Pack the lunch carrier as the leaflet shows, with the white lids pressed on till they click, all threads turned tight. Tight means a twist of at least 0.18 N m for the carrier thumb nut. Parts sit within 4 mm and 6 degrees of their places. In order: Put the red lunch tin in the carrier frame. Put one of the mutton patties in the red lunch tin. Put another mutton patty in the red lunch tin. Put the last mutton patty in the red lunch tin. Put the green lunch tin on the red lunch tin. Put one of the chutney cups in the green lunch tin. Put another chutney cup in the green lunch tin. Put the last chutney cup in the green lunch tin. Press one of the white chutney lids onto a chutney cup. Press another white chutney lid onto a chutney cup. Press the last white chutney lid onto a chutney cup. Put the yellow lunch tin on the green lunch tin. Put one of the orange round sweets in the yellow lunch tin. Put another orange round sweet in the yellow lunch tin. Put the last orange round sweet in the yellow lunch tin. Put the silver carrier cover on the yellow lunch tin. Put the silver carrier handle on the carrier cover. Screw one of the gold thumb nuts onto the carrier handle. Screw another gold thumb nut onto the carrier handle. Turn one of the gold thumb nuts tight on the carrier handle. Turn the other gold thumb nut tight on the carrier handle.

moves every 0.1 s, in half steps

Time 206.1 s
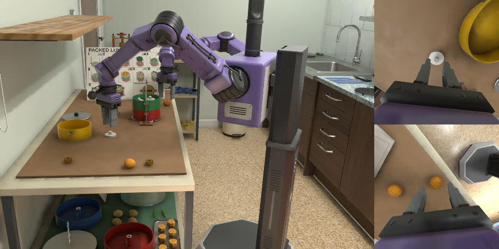C519 R476623700500600500591500458054e552553733 L426622588501600500423500564032e484524546

hold
L500500500
L500502500
L500518500
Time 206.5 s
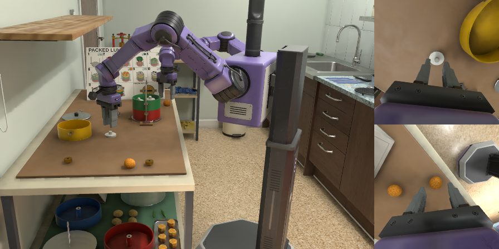C519 R477623699500600500591500458054e552553733 L426622588500600500423500564032e484524546

L500534500
L500546498
L498546500
L500534500
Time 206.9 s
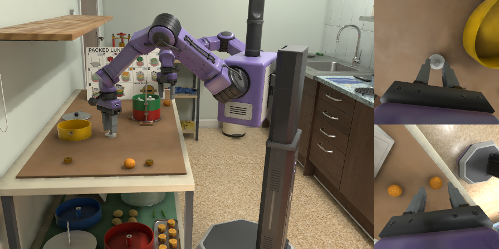C519 R476623700500600500591500458054e552553733 L426629588500600500423500564032e482527548

hold
hold
hold
L500498498500500500468
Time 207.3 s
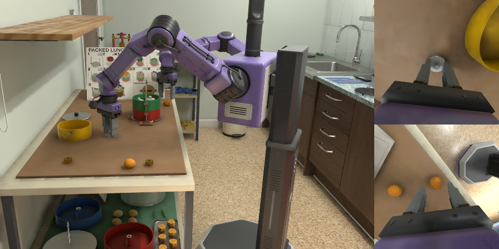C519 R477623700500600500591500458054e552553733 L426631588500600500423500564032e481528548

hold
hold
L500500500
hold
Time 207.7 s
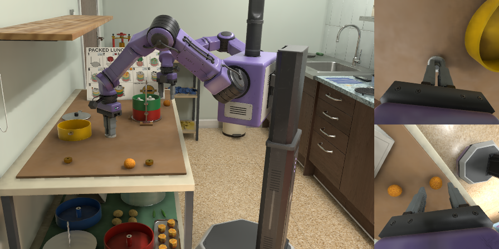C519 R477623700500600500591500458054e552553733 L426631588500600500423500564013e481528548

hold
L500474500
L500444500
L502402504
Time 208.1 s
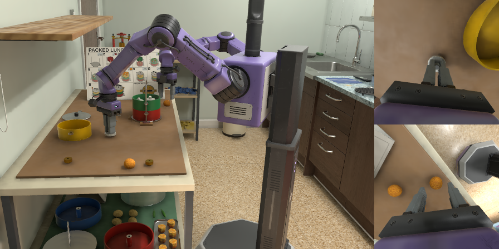C519 R476623700500600500591500458054e552553733 L426628588500600500423500564013e482526547

L506376508500504500500
L517360525500518500500
L530362545500532500500
L547380570500552500500
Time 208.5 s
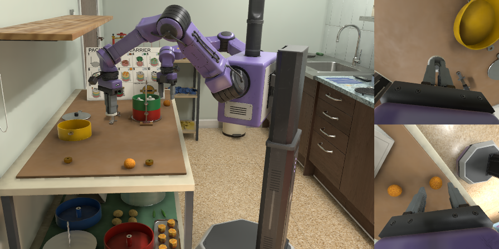C519 R477623699500600500591500458054e552553733 L428606592500600500429500570013e490519545

L562400589500566498500
L573418605500576498500
L577430611500580498500
L577436615500582500500
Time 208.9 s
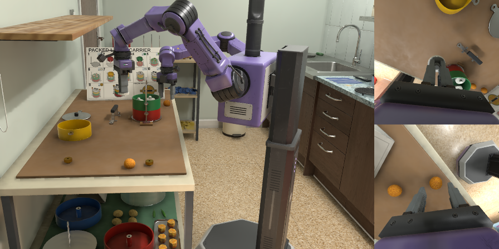C519 R477623700500600500591500458054e552553733 L439590608500600500463500593013e494515548

L577438615500582500500
L577442615500582500500
L577452613500582498500
L573488605500576498500
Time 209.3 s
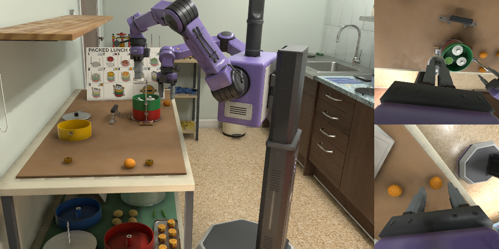C519 R477623700500600500591500458054e552553733 L452580627500600499511501599013e495513556

L562532591502566498500
L543586564502546500500
L524620535502526500500
L509622512
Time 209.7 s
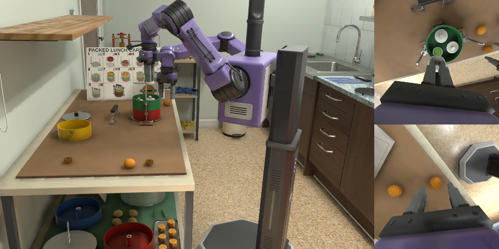C519 R477623700500600500591500458054e552553733 L461590640500600499541501591013e491517564

L502604502e466530509
L500564498e478520505
L500532498
hold
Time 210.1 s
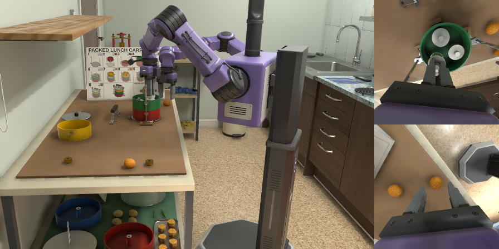C519 R476623700500600500591500458054e552553733 L461604640500600500542500591013e486520566

hold
hold
L500516500
L500532500
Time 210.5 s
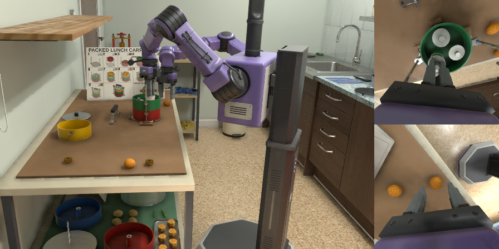C519 R477623700500600500591500458054e552553733 L461604640500600500542500591013e486521566

L500540500
L500534500
L500528500
L500526500
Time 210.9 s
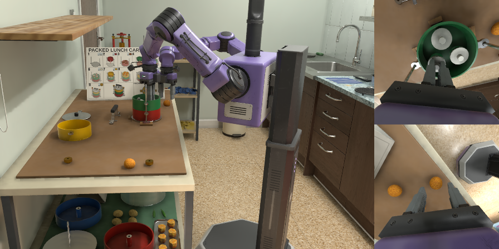C519 R476623700500600500591500458054e552553733 L461611640500600500542500591013e485522567

L500526500
L500526500
hold
hold
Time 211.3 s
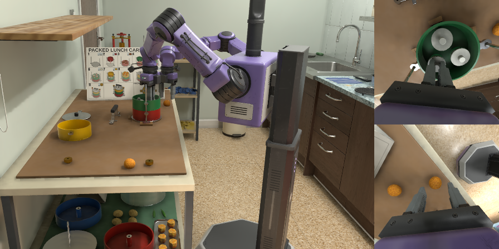C519 R477623699500600500591500458054e552553733 L461612640499600500542500591013e484523568

L500514500
L502502500
L502490500
L502480500
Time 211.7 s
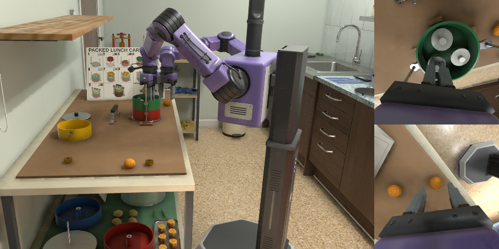C519 R476623700500600500591500458054e552553733 L461612640500600500542500591013e485523567

L500478500
hold
hold
hold
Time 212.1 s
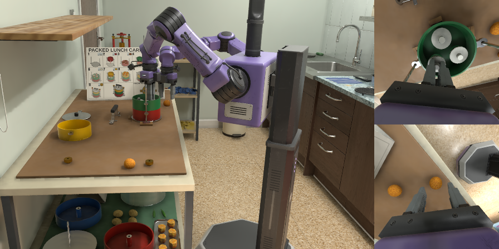C519 R477623700500600500591500458054e552553733 L461609640500600500542500591013e485522567

L500500500
hold
hold
R500510500 L500504500
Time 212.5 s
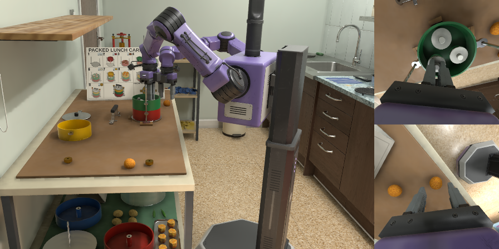C519 R477623700500600500591500458054e552553733 L461609640500600500542500591013e485522567

R500528502 L500514500
R500544502 L500516500
R500550502 L500512500500500500512
R500540500
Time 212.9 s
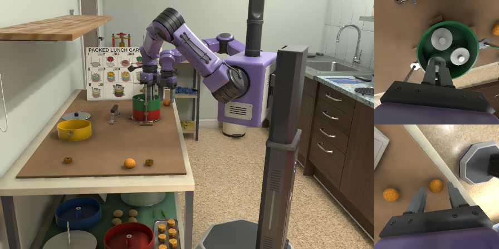C519 R476629700500600500591500458054e552555733 L461611640500600500542500591013e485522567

hold
R500508500
R500502500500500500480
hold
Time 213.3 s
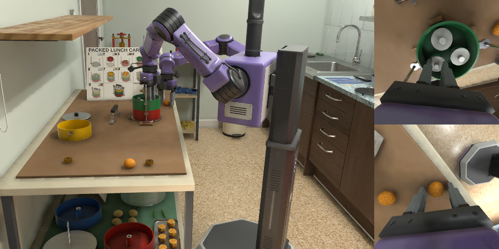C519 R476632700500600500591500458054e551557733 L461611640500600500542500591025e485522567

hold
hold
hold
L500486500
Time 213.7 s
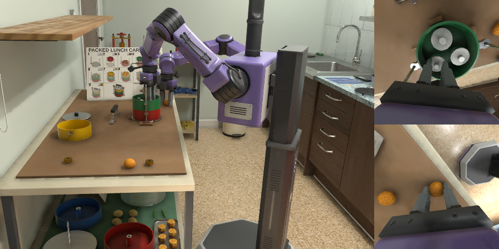C519 R476632700500600500591500458035e551557733 L461611640500600500542500591025e485522567

L498462500
L484432501500490500500
L460408500500474500500
L428420501500454500500
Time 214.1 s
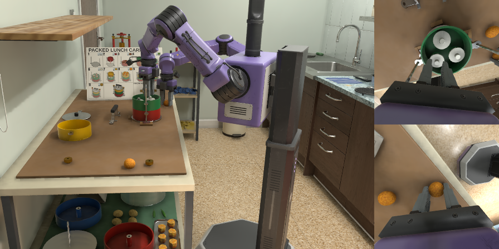C519 R476632700500600500591500458035e551557733 L459602641500600500537500593025e487520566

L400456500500436500500
R500500500 L384498499500426500500
L378526493500420500500
L381536485500418500500
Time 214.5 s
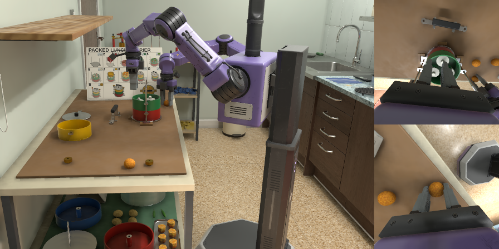C519 R477632700500600500591500458035e551556733 L441598641501600500498500600025e485523572

L387540473500418500500
L396540460500418502500
L402540446500418502500
L413540432500418502500
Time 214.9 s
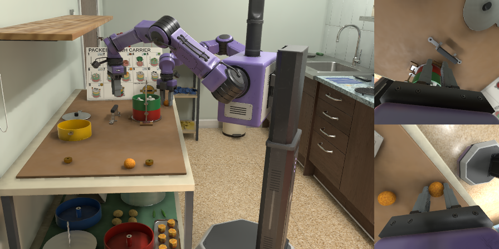C519 R476632700500600500591500458035e551556733 L422604635501600500452500587025e480530577

L420540417498418500500
L432538403498418500500
L441538392500418500500
L451532386500418502500
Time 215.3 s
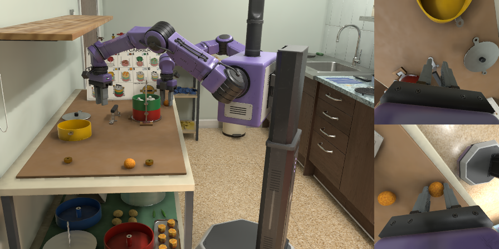C519 R476632700500600500591500458035e551556733 L410611620501600500416501554025e477534574

L463528381500418502500
L477522383498420502500
L491516382498422500500
L504518402500436500500
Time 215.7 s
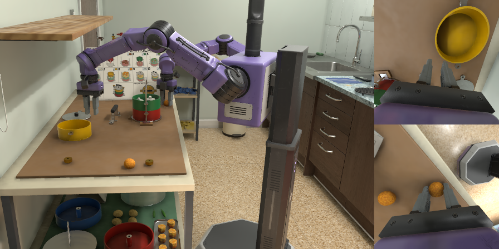C519 R476632700500600500591500458035e551557733 L405615600500600500400500509025e477532566

L507522430500454500500
L508524462500474500500
L503516484
hold
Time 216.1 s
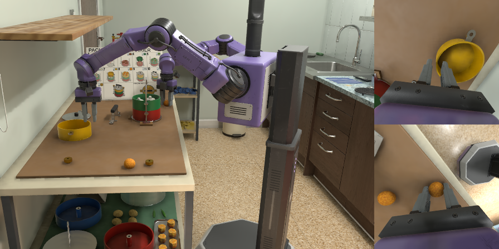C519 R476632700500600500591500458035e551557733 L406619590500600500401500488025e478530563

hold
L500502500
L500516500
L500534498
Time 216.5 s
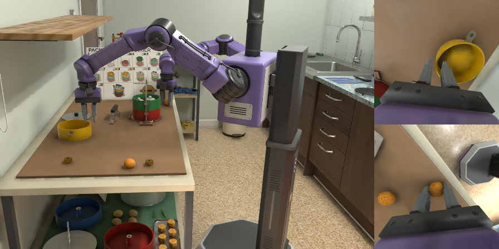C519 R476632700500600500591500458035e551557733 L406619590500600500401500488025e478530563

L500546498
L500548498
L500534500
hold
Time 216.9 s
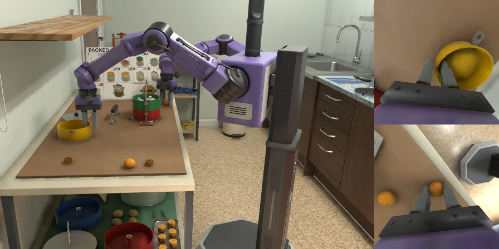C519 R476632700500600500591500458035e551556733 L406627590500600500401500488025e476533563

hold
hold
L500498500500502500475
hold
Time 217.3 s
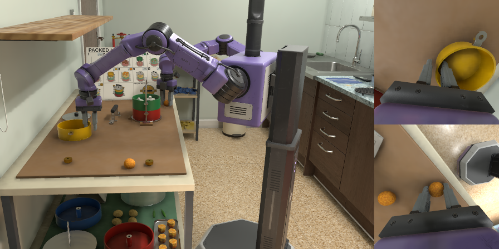C519 R476632700500600500591500458035e551557733 L406628590500600500401500488013e475533563

hold
hold
hold
hold
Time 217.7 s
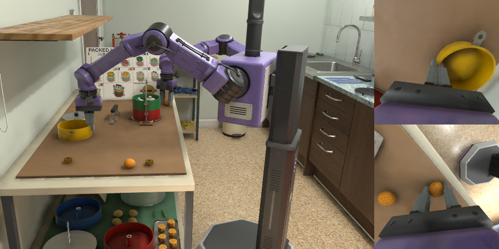C519 R476632700500600500591500458035e551557733 L406628590500600500401500489004e475534563

L502476502
L506450506
L523420521
L544404540
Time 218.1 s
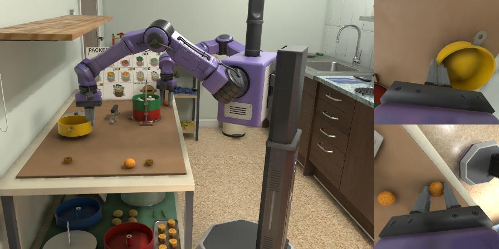C519 R476632700500600500591500458035e551556733 L407621591500600500401500489004e478530563

L567404563
L583412576
L592422586
L596426588
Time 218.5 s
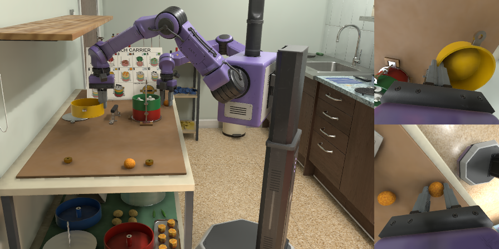C519 R476632700500600500591500458035e551557733 L419606602500600500401500489004e488519566

L596426588500502498500
L596428588
L596428588
L596428588
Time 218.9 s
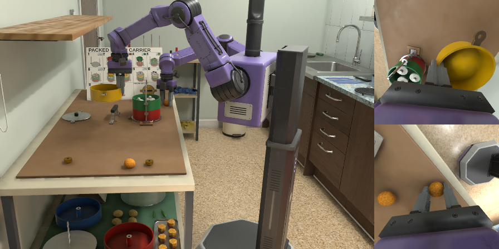C519 R476632700500600500591500458035e551557733 L435594617500600500401500490004e499511570

L596428588
L596430590500502500500
L598434590
L600438590
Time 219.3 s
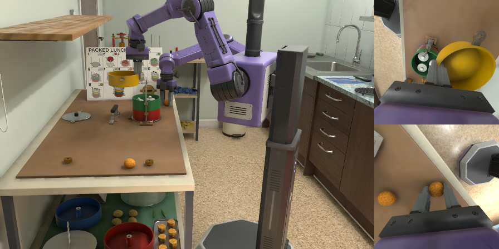C519 R476632700500600500591500458035e551557733 L451582632500600500400500490004e510507575

L604448590
L604466586e533494521
L583510566e511500514
L554554544502502498500
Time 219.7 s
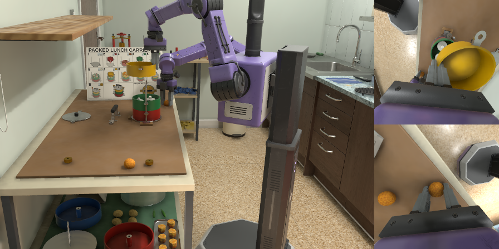C519 R477632700500600500591500458035e551556733 L468576646500600500400500490004e517505579

L525582521
L510580508
L504552502
L502524500
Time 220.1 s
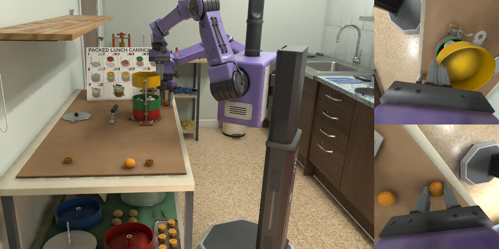C519 R476632700500600500591500458035e551556733 L471589649501600500400501491004e515507582

hold
hold
hold
L498506500500500502500
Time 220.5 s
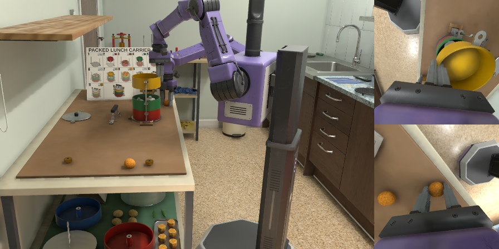C519 R476632700500600500591500458035e551557733 L471589649501600500400501491004e515507582

L498514500500500504500
L500524500
L500526500
L500520500
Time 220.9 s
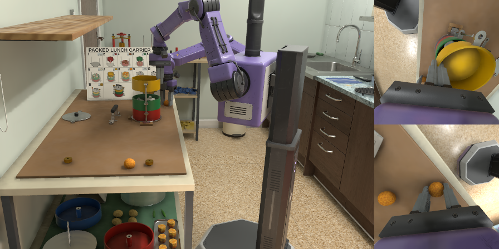C519 R476632700500600500591500458035e551557733 L471593649499600500400499491004e515507583

hold
hold
hold
L502520498
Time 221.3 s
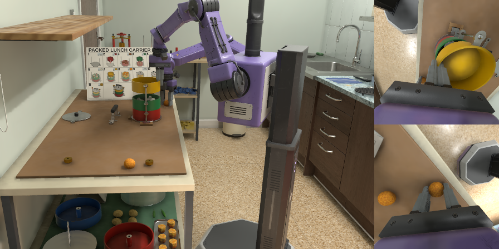C519 R476632700500600500591500458035e551556733 L471594649499600500400500491004e514508583

L500540498
L500550498
L500540500
L500524502
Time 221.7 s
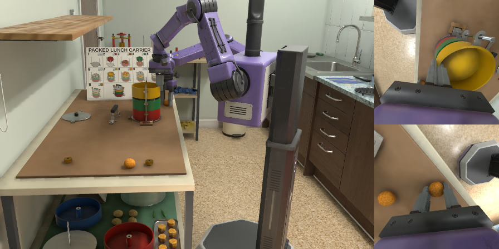C519 R476632700500600500591500458035e551556733 L471600649500600500400500491004e513509585

L502510500
hold
hold
hold
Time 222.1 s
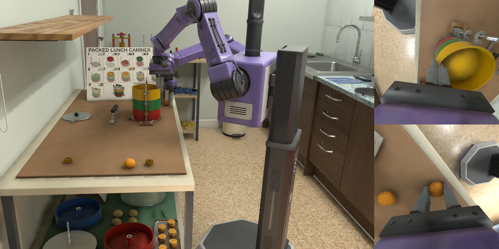C519 R476632700500600500591500458035e551557733 L471602649499600500400499491004e513509586

L500500500500500500516
hold
hold
hold
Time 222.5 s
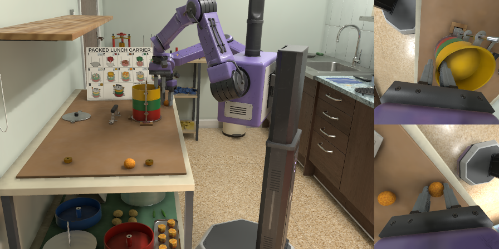C519 R476632700500600500591500458035e551557733 L471602649499600500400499491020e512509586

hold
hold
R500494500 L500496500
R500472500 L500478500
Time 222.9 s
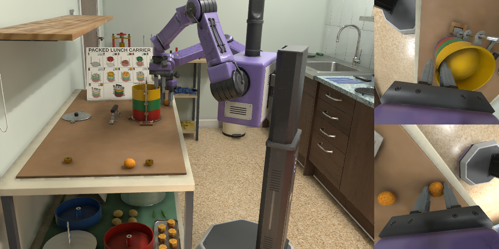C519 R476632700500600500591500458035e551556733 L471602649499600500400499491020e513509586

R500442500 L500454500
R500400496 L500416498
R498370490 L500388490
R491354470500504500500 L496380462500506500500e511478437
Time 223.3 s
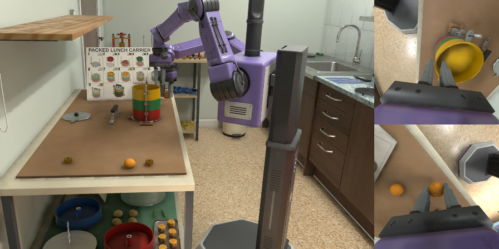C519 R476618700500600500591500458035e553550732 L471591649499600500400499491020e515507582

R484356445500508500500 L493398428500512500500e488482402
R472376413500514500500 L487448392498518498500e456494364
R461396388500518500500 L484494371498522498500e429516339
R454418372500522500500 L482532359498524498500e416542327
